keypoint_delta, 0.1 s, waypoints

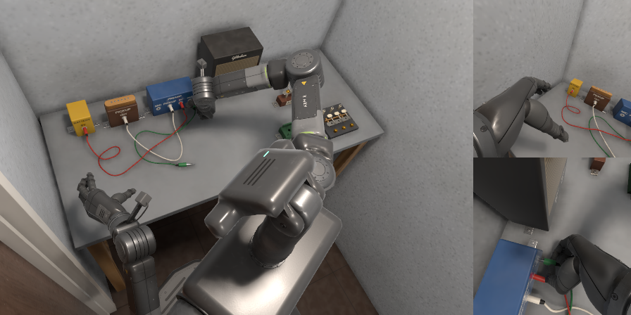R -1 1004 807, -58 78 23, 80 51 31, 2, tips 17 34 106, 19 56 108, 6 45 63, -10 43 56, -22 42 50. L -198 878 419, -1 60 80, 96 23 -17, 96, tips 15 12 123, 21 -106 124, 4 -106 125, -13 -107 122, -28 -104 102. Base. Camera 1854, 14 85 52, 99 -16 0

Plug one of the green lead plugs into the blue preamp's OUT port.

R497499506503502503496497500t504523485i505478484m500500500r500500500l500500500 L501500500499499501498500499 B500500500
